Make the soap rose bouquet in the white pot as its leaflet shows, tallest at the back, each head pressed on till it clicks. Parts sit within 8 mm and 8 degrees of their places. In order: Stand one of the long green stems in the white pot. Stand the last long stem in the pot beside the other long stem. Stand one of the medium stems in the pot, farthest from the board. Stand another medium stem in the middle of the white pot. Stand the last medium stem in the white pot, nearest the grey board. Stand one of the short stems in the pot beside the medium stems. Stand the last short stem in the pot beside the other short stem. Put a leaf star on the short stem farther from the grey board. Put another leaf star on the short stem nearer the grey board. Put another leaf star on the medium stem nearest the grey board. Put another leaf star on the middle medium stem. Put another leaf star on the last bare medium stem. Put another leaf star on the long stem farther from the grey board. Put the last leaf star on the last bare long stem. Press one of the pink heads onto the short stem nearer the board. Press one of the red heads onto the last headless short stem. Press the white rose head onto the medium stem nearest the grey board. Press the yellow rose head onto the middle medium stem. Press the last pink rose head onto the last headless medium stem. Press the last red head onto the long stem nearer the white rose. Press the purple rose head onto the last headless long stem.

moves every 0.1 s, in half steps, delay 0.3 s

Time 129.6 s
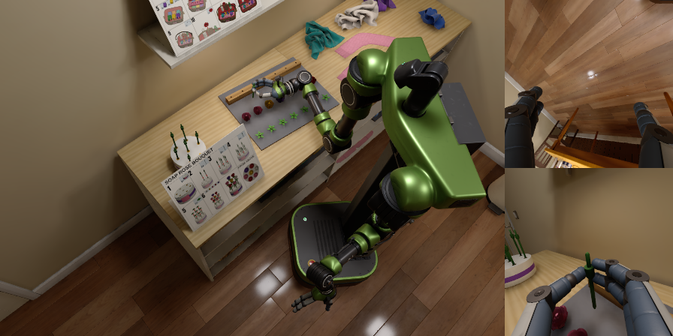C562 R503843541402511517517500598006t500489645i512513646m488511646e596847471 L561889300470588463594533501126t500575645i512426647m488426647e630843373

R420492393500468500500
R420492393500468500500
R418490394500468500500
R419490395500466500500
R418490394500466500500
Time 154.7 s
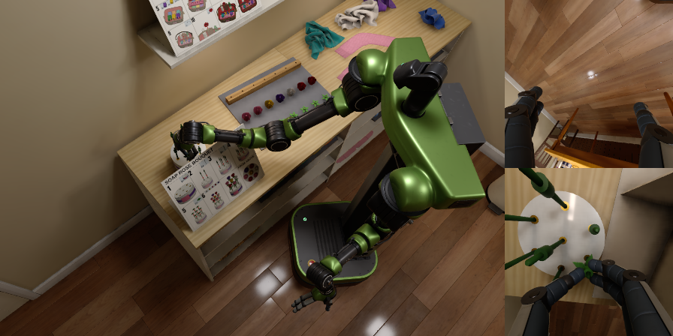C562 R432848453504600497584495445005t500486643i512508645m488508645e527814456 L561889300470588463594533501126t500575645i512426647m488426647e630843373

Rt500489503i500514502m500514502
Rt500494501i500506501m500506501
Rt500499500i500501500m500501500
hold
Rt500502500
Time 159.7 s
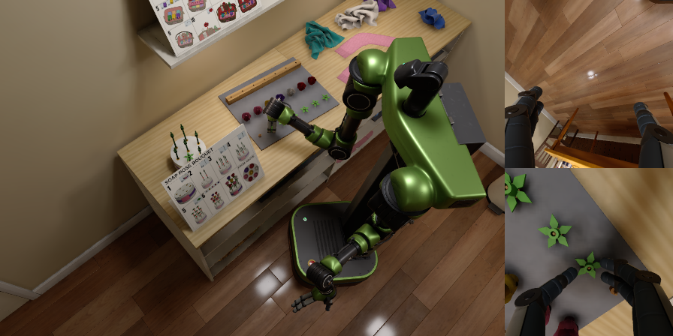C562 R526875510500600497495497400032t500475646i512524647m488524647e601847465 L561889300470588463594533501126t500575645i512426647m488426647e630843373

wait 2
Rt500506500i500495500m500495500
hold
Rt500506500i500495500m500495500
Rt500506500i500495500m500495500
Rt500501500i500495500m500495500
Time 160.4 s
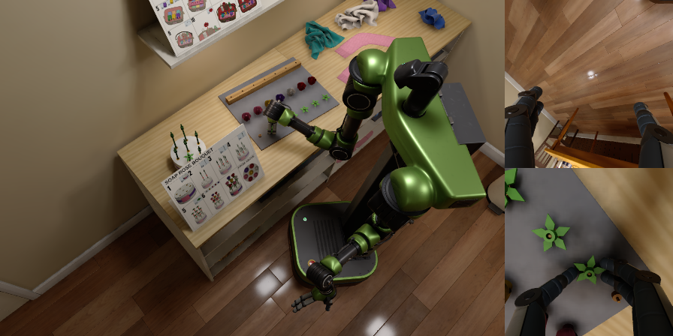C562 R526878510500600497495497400028t500477646i512522647m488522647e602847464 L561889300470588463594533501126t500575645i512426647m488426647e630843373

Ri500494500m500494500
Rt500500499i500494499m500494499
Ri500493499m500493499
Ri500493499m500493499
hold
Rt500506498i500496498m500495498
Rt500515494i500489495m500489495
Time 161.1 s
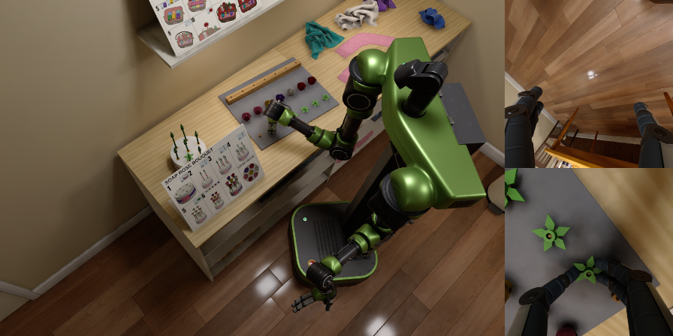C562 R526878510500600497495497400021t500478646i512516647m488516647e602847464 L561889300470588463594533501126t500575645i512426647m488426647e630843373

Rt500523490i500483492m500483492
Rt500525489i500481492m500481492
Rt500523490m500481492
Rt500512495i500489495m500488495
Rt500513495i500489495
Rt500514494i500488495m500487495
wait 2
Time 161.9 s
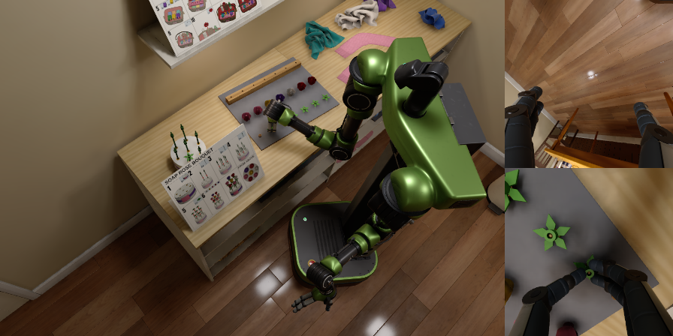C562 R526877510500600497495497400004t500488642i512508644m488509645e602847464 L561889300470588463594533501126t500575645i512426647m488426647e630843373

R503494500
R503484500
R500474500
R499466498500498500500
R492466496500492500500
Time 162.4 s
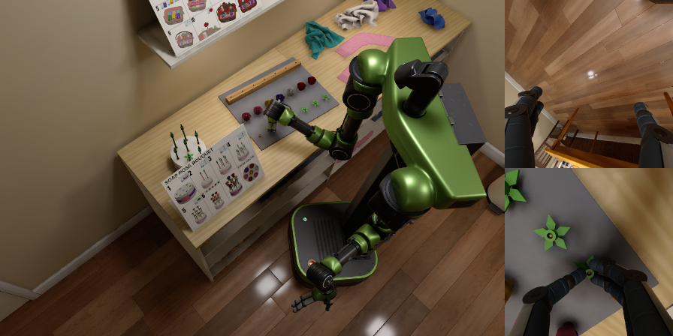C562 R526877510500600497495497400003t500488642i512509645m488509645e602847464 L561889300470588463594533501126t500575645i512426647m488426647e630843373

R481464491500486500500
R457460484500478500500
R431454476499474498500
R411448468499470498500
R397442463499468498500
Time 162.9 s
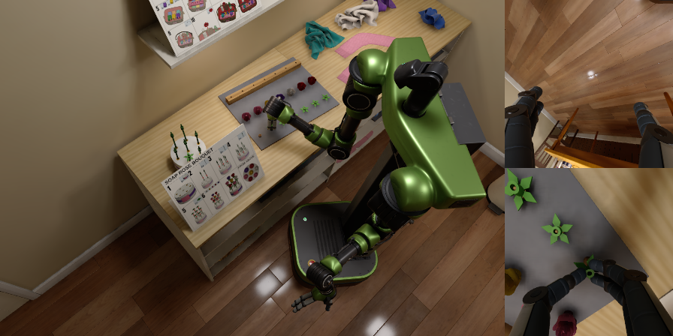C562 R524870509500600497500497400003t500488642i512509645m488509645e598847466 L561889300470588463594533501126t500575645i512426647m488426647e630843373

R392440460497466500500
R392438457497466500500
R393440454498466501500
R395440450498468501500
R395442447498468501500
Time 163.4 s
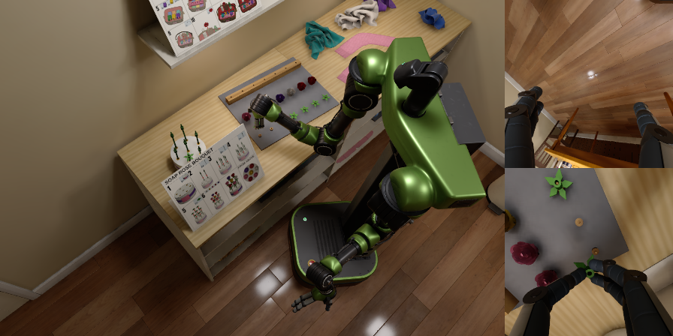C562 R506860503502600497520497402003t500488642i512509645m488509645e582846470 L561889300470588463594533501126t500575645i512426647m488426647e630843373

R395442443497468500500
R397444439498466501500
R399448432498466501500
R402456425498466501500
R403466420498468501500
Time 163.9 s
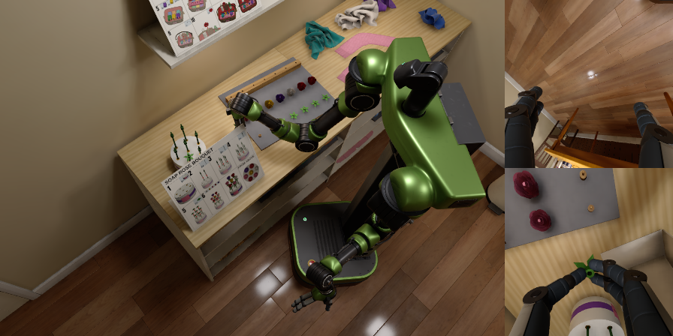C562 R483848492504600496543495410003t500488642i512509645m488509645e560839470 L561889300470588463594533501126t500575645i512426647m488426647e630843373

R403476414498468501500
R408484411498468501500
R413494410497468502500
R422500416497470502500
R440504430497472500500
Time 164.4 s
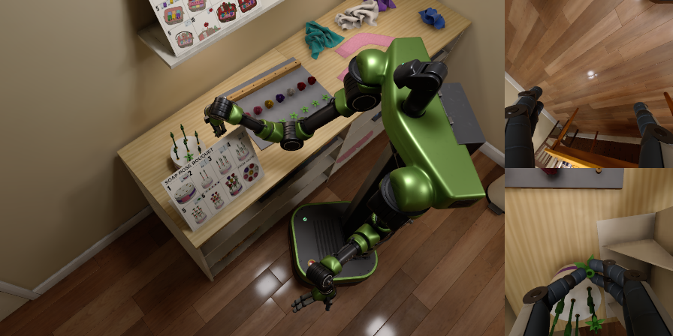C562 R461839476505600497564494423003t500488642i512509645m488509645e543829465 L561889300470588463594533501126t500575645i512426647m488426647e630843373

R455504448498476501500
R474504467498480501500
R484502482498484501500
hold
hold
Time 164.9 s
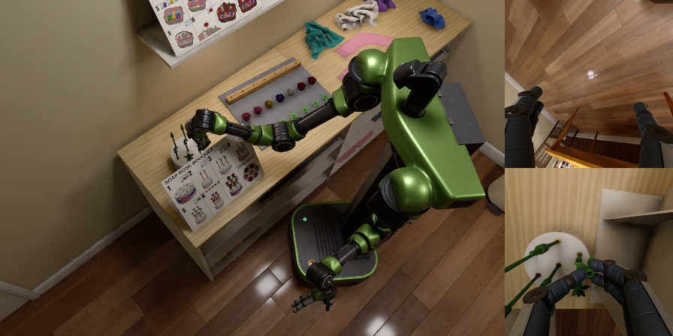C562 R445839459507600497580493441003t500488642i512509645m488509645e532820459 L561889300470588463594533501126t500575645i512426647m488426647e630843373

R502500499
hold
hold
hold
hold
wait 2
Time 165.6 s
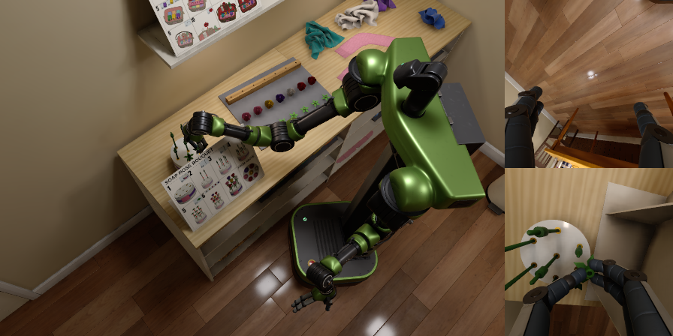C562 R443840457507600496583492445003t500488642i512509645m488509645e532819458 L561889300470588463594533501126t500575645i512426647m488426647e630843373

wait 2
R502498503
R503500508
R501500512
R501502514498500501500
R501502514
R501502514497500500500
R501502514
R501500514
R502502513
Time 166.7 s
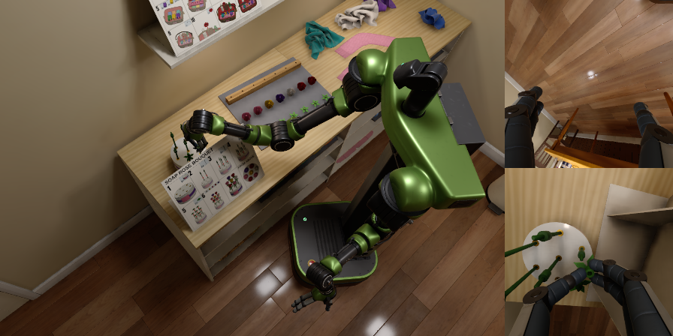C562 R443840460506600496583492445003t500488642i512509645m488509645e532820460 L561889300470588463594533501126t500575645i512426647m488426647e630843373

R501502512499500498500
R501504509
R500506507
R502510506
R502512503
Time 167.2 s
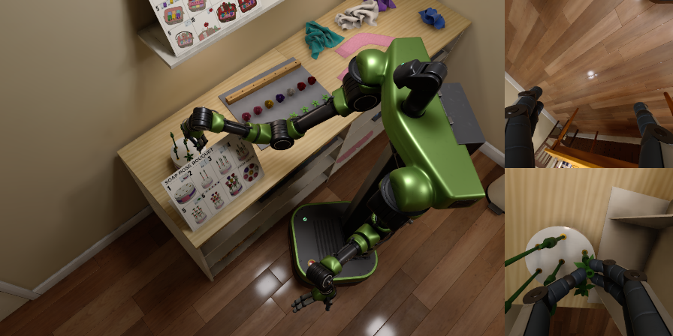C562 R443841462507600495583491445003t500488642i512509645m488509645e532819461 L561889300470588463594533501126t500575645i512426647m488426647e630843373

R503512500
R503512500
R503512500
R503512500
R503512500
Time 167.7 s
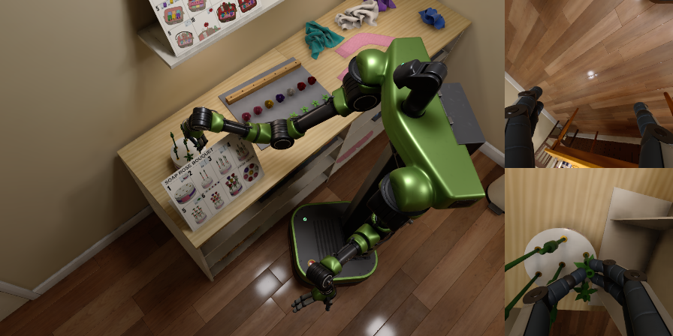C562 R443843463508600494583490445003t500488642i512509645m488509645e532820462 L561889300470588463594533501126t500575645i512426647m488426647e630843373

R503512500
R503512500
R503512500
R502510499
hold
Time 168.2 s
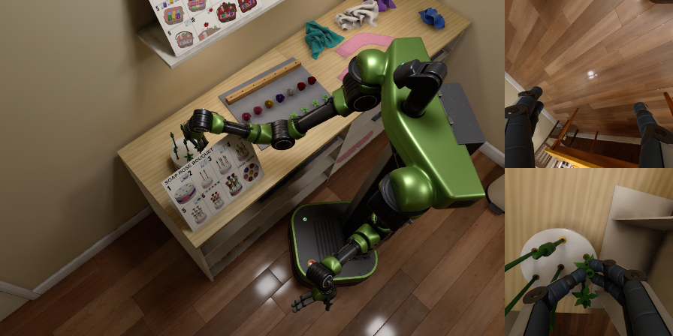C562 R443846463508600494583490445003t500488642i512509645m488509645e534821462 L561889300470588463594533501126t500575645i512426647m488426647e630843373

hold
hold
Rm500487494
Rt500507497i500494497m500493496
Rt500496501i500506500m500505499
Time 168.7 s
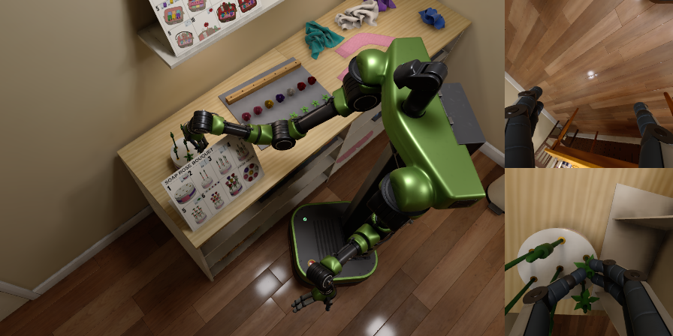C562 R443848463508600494583490445003t500488642i512509645m488509645e534821462 L561889300470588463594533501126t500575645i512426647m488426647e630843373

Rt500488503i500514501m500514501
Rt500485504i500515502m500515502
Rt500485504i500514502m500513502
Rt500489503i500506501m500505501
R501498502t500497501i500501500m500501500
Rt500502500
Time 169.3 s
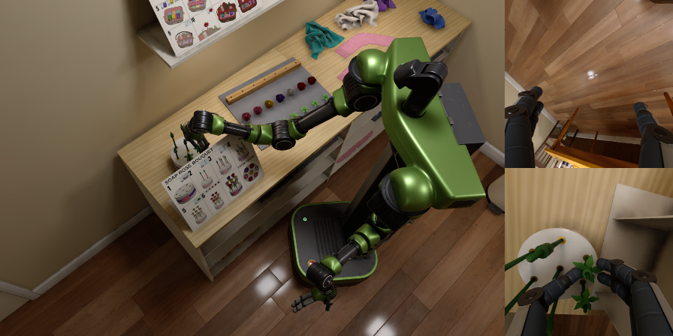C562 R443848463508600494583490445026t500478645i512521646m488521646e534821462 L561889300470588463594533501126t500575645i512426647m488426647e630843373

Rt500503499
Rt500503499
hold
R503494500
R503478500
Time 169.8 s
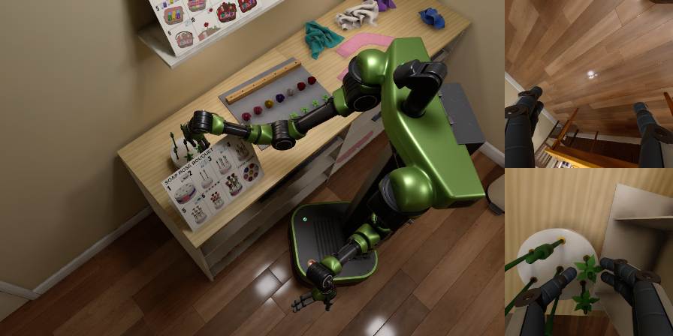C562 R443848463508600494583490445033t500474646i512524647m488524647e534821462 L561889300470588463594533501126t500575645i512426647m488426647e630843373

R506460501
R523442508501506502500
R546438519501512502500
R573452543501518502500
R591474565500520500500
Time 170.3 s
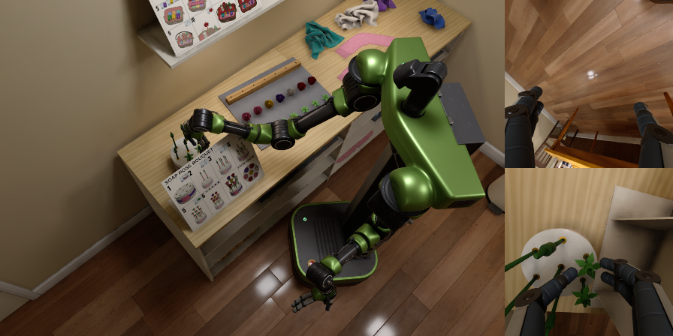C562 R443844463508600494583490445032t500475645i512524647m488524647e533821462 L561889300470588463594533501126t500575645i512426647m488426647e630843373

R600498583502522499500
R600516591502522499500
R601528592502524499500
R600536591503524500500
R603540584503524500500
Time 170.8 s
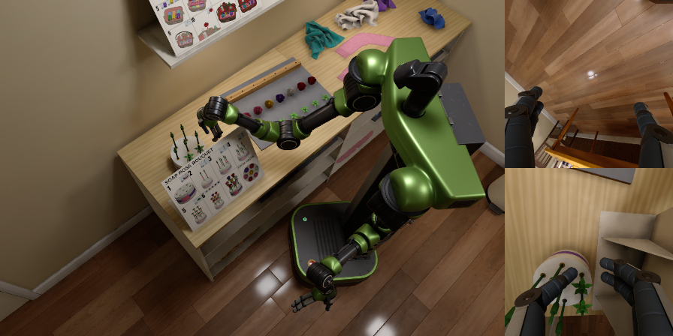C562 R461838477505600494574492433032t500475645i512524647m488524647e543829467 L561889300470588463594533501126t500575645i512426647m488426647e630843373

R606542579503522500500
R609544572502522499500
R612544567502524499500
R613546561502524499500
R615546557503524500500
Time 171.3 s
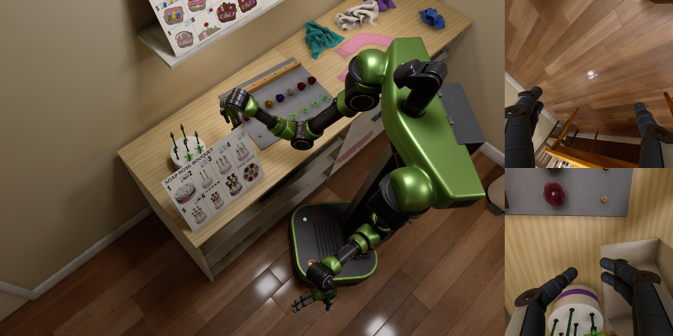C562 R483846495503600495562494421032t500475645i512524647m488524647e561839472 L561889300470588463594533501126t500575645i512426647m488426647e630843373

R617548553503522500500
R620548549504522499500
R621548548504524499500
R618548548503524500500
R614546546503524500500
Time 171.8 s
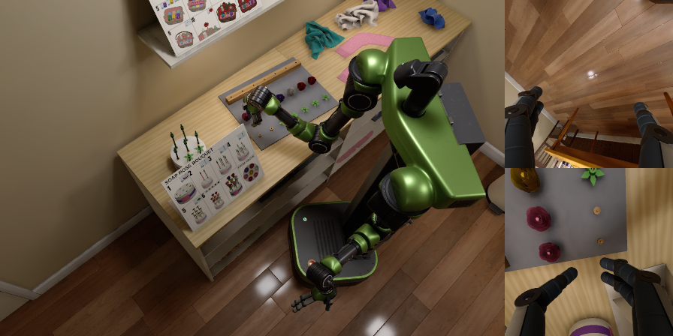C562 R505856506502600495548495413032t500475645i512524647m488524647e579845472 L561889300470588463594533501126t500575645i512426647m488426647e630843373

R606544541503522500500
R589536534502520499500
R568526525502516499500
R543516516502514499500
R526510508503510500500
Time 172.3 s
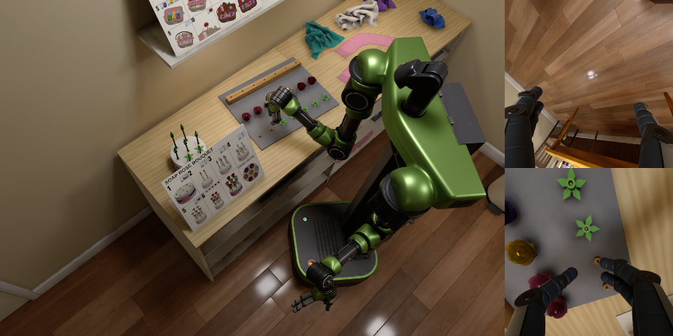C562 R531867517501600497531496405032t500475645i512524647m488524647e603847463 L561889300470588463594533501126t500575645i512426647m488426647e630843373

hold
hold
R501498502500502500500
hold
hold
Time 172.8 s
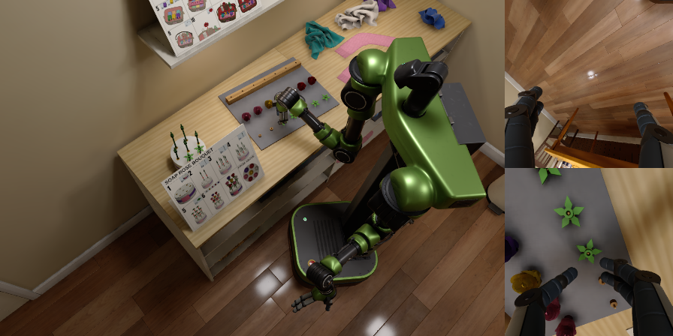C562 R536869519500600497525497403032t500475645i512524647m488524647e607847460 L561889300470588463594533501126t500575645i512426647m488426647e630843373

hold
R502500499
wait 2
R510508500
R518516504
R525528504
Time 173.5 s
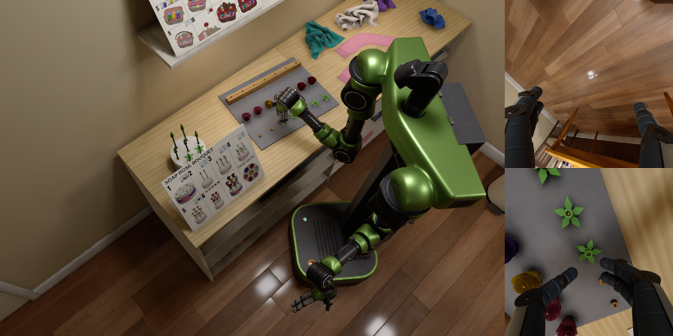C562 R536869519501600497524497403032t500475645i512524647m488524647e607847460 L561889300470588463594533501126t500575645i512426647m488426647e630843373

R525534504
R518538502
R511536502
R504526499
hold
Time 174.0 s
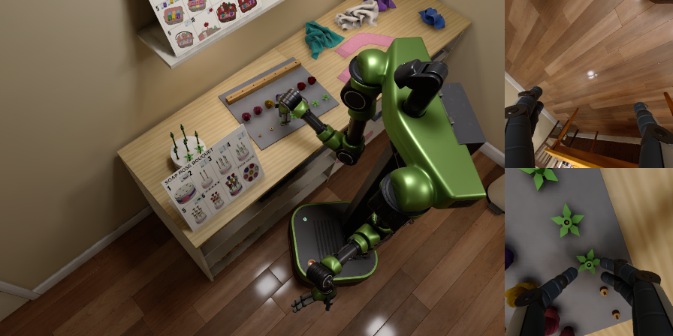C562 R540874520500600497524497403032t500475645i512524647m488524647e610846458 L561889300470588463594533501126t500575645i512426647m488426647e630843373

hold
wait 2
Rt500505500i500495500m500495500
hold
Rt500505500i500495500m500495500
Rt500505500i500495500m500495500
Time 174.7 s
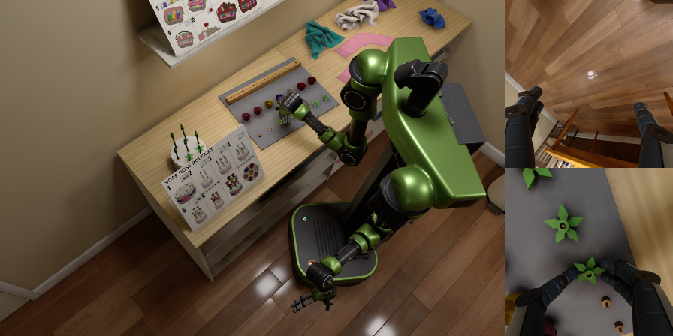C562 R541878520501600497524497403032t500475645i512524647m488524647e612846456 L561889300470588463594533501126t500575645i512426647m488426647e630843373

Rt500500499i500495500m500494500
Rt500499500i500494500
Ri500494500m500493500
Ri500493499m500493499
Ri500493499m500493499
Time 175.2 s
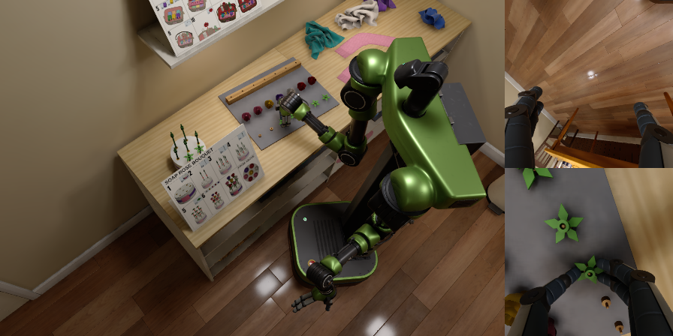C562 R541878520501600497524497403022t500479646i512518647m488518647e612846456 L561889300470588463594533501126t500575645i512426647m488426647e630843373

R501500502i500493499m500492499
Rt500507498i500495498m500494498
Rt500516494i500488495m500488495
Rt500524490i500482492m500481491
Rt500524489i500481491m500480490
Rt500520491i500481491
Rt500512495i500487494m500487494
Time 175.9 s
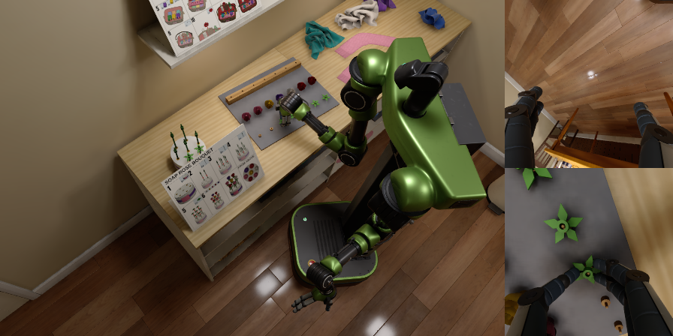C562 R541878519500600497524497403018t500479645i512514647m488514648e612846456 L561889300470588463594533501126t500575645i512426647m488426647e630843373

Rt500513494
Rt500514494i500486494m500486494
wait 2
R501494502
R500484500
R500474500
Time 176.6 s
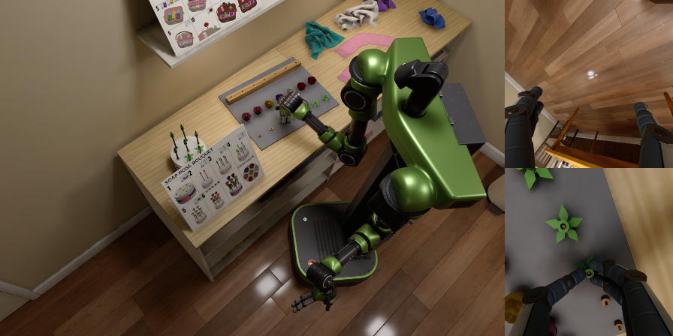C562 R541877520500600497524497403003t500488642i512508645m488507645e612846456 L561889300470588463594533501126t500575645i512426647m488426647e630843373

R499466498500498500500
R492466496500494500500
R479466491500490500500
R455464478499486498500
R432458468499482498500
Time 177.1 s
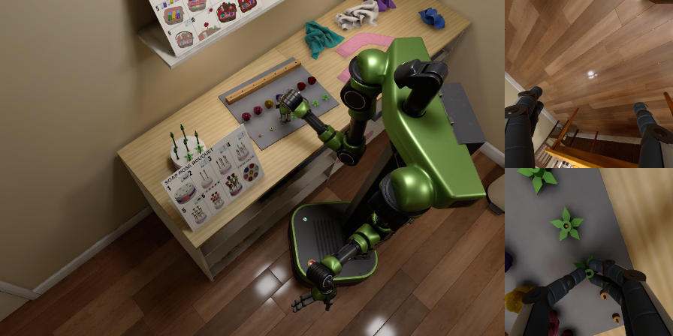C562 R541873520501600497525497403003t500488642i512508645m488507645e611846457 L561889300470588463594533501126t500575645i512426647m488426647e630843373

R411452458499480498500
R399448452497478500500
R391444448498478501500
R390444446498478501500
R391444445498480501500
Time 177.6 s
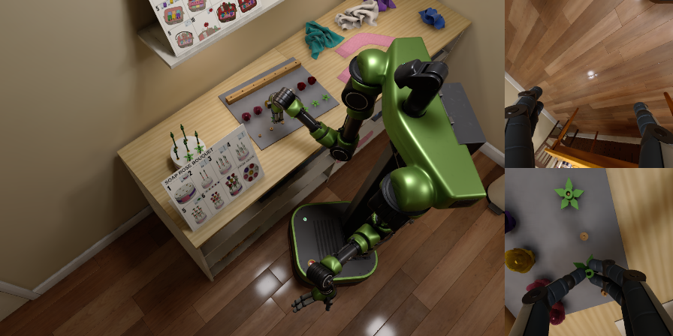C562 R526863513502600497537497407003t500488642i512508645m488507645e600847465 L561889300470588463594533501126t500575645i512426647m488426647e630843373

R393444447497480500500
R393442447497480500500
R393442447497478500500
R391442445498478501500
R391442445498478501500
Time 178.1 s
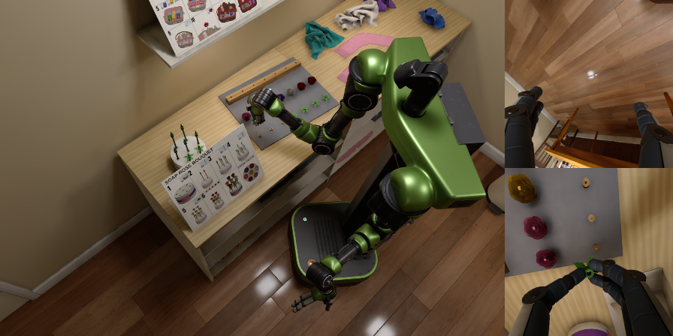C562 R504853503503600497550496413003t500488642i512508645m488507645e583846470 L561889300470588463594533501126t500575645i512426647m488426647e630843373

R393444447498478501500
R393444447497478500500
R391448445498478501500
R389450445498480501500
R387458443498480501500
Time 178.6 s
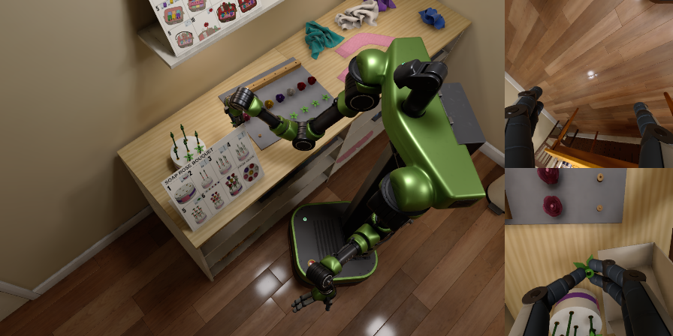C562 R481841491504600496563495423003t500488642i512508645m488507645e559838471 L561889300470588463594533501126t500575645i512426647m488426647e630843373

R386464444498480501500
R390476446498478501500
R398486451498480501500
R417496461498482501500
R437502471498484501500
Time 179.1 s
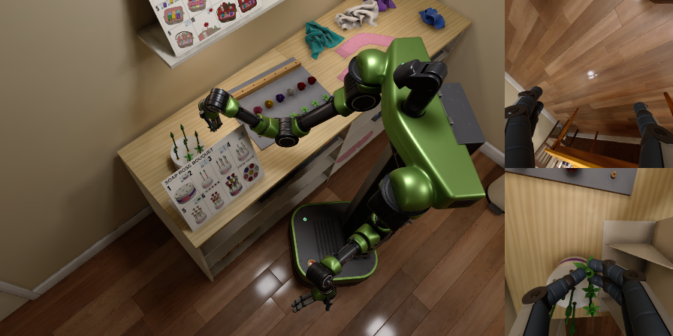C562 R456832479506600496574493434003t500488642i512508645m488507645e539826468 L561889300470588463594533501126t500575645i512426647m488426647e630843373

R461504484500488503500
R479504491500490503500
hold
hold
hold
